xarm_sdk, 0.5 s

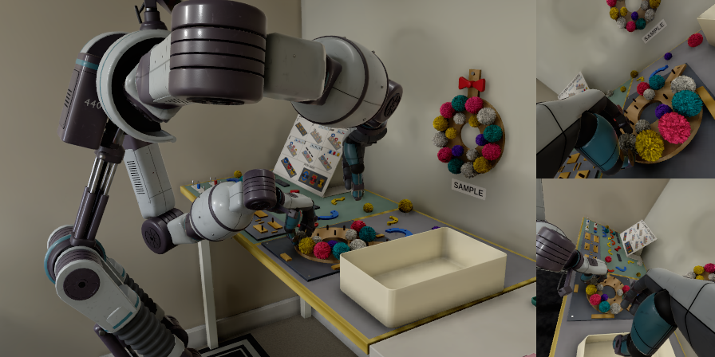R 440 -380 260, 0 0 -100, 50 86 0, 49, tips 21 23 153, 33 93 154, 9 93 154. L 434 -130 52, 19 24 -95, -89 -37 -27, 27, tips 20 -35 153, 34 -82 155, 8 -83 155. Base. Camera -213 -1273 620, 42 86 -29, 89 -45 -5
right.set_servo_cartesian([439.7, -380.5, 259.8, 179.9, -0.3, 149.8])
right.set_gripper_position(353)
right.move_thumb(21.3, 23.3, 152.8)
right.move_index(33.2, 93.1, 154.2)
right.move_middle(8.8, 93.1, 154.4)
left.set_servo_cartesian([434.2, -130.2, 52.4, -164.2, 8.3, -65.2])
left.set_gripper_position(191)
left.move_thumb(20.3, -35.2, 153.3)
left.move_index(33.8, -81.6, 154.7)
left.move_middle(8.3, -83.0, 154.9)
base.move(0.0, 0.0, 0.0)

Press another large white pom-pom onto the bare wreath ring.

right.set_servo_cartesian([439.9, -380.6, 259.6, 179.9, -0.3, 149.8])
right.set_gripper_position(351)
right.move_thumb(21.8, 23.7, 152.8)
right.move_index(33.2, 92.4, 154.2)
right.move_middle(8.8, 92.3, 154.4)
left.set_servo_cartesian([433.7, -130.1, 39.0, -164.3, 8.3, -65.2])
left.set_gripper_position(89)
left.move_thumb(24.7, -68.7, 141.5)
left.move_index(31.8, -65.7, 149.5)
left.move_middle(8.3, -66.3, 148.3)
base.move(0.2, 0.1, 0.0)
